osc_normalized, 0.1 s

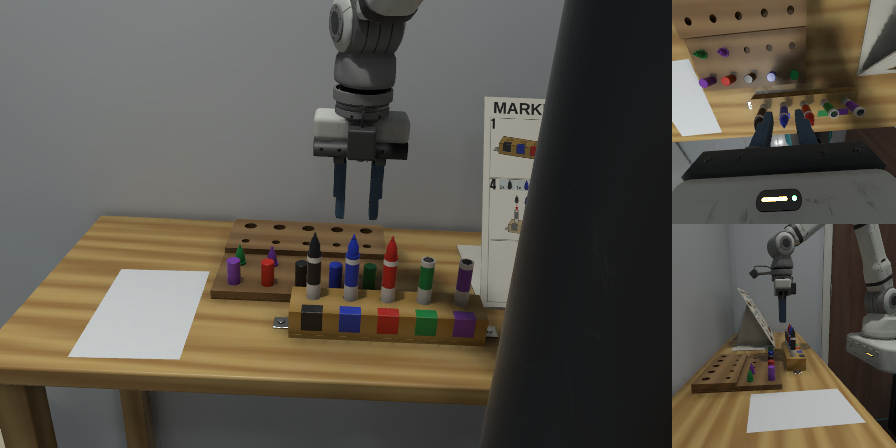R 517 150 156, -1 0 -100, -6 -100 0, 31. Base. Camera -177 219 463, 90 -6 -43, -4 -100 4

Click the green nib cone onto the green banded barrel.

[0.076, 0.114, -0.049, 0.000, 0.000, 0.000, 0.44, 0.000, 0.000, 0.000]
